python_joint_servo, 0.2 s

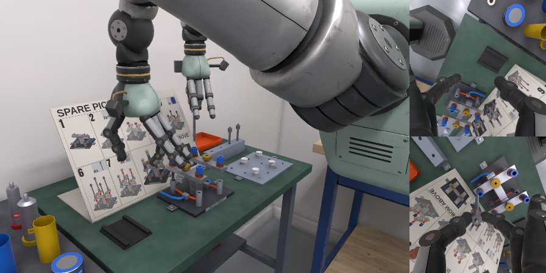R joints 124 8 -116 87 -72 34 16, 548 -25 246, 0 -1 -100, -87 49 -1, 10, tips 0 -16 144, 23 84 143, 0 12 145, -23 90 140. L joints 140 51 -129 128 -74 24 6, 423 273 223, 1 0 -100, 90 44 1, 50, tips 0 35 145, 23 -99 133, 0 -33 147, -23 -96 135. Torso joints 760. Base. Camera -47 613 463, 62 -71 -33, -75 -66 2
right.servo_j([2.168, 0.145, -2.018, 1.525, -1.255, 0.596, 0.278])
right.gripper.move(0.010)
right.move_thumb(0.000, -0.016, 0.144)
right.move_index(0.023, 0.084, 0.143)
right.move_middle(0.000, 0.012, 0.145)
right.move_ring(-0.023, 0.090, 0.140)
left.servo_j([2.446, 0.895, -2.247, 2.239, -1.298, 0.416, 0.106])
left.gripper.move(0.050)
left.move_thumb(0.000, 0.035, 0.145)
left.move_index(0.023, -0.099, 0.133)
left.move_middle(0.000, -0.033, 0.147)
left.move_ring(-0.023, -0.096, 0.135)
torso.move(0.760)
base.move(0.000, 0.000, 0.000)

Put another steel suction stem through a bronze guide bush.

right.servo_j([2.161, 0.142, -2.012, 1.528, -1.251, 0.590, 0.289])
right.gripper.move(0.000)
right.move_thumb(0.000, -0.008, 0.140)
right.move_index(0.023, 0.089, 0.139)
right.move_middle(0.000, -0.002, 0.140)
right.move_ring(-0.023, 0.090, 0.139)
left.servo_j([2.446, 0.894, -2.246, 2.240, -1.297, 0.416, 0.108])
left.move_index(0.023, -0.104, 0.128)
left.move_ring(-0.023, -0.100, 0.132)
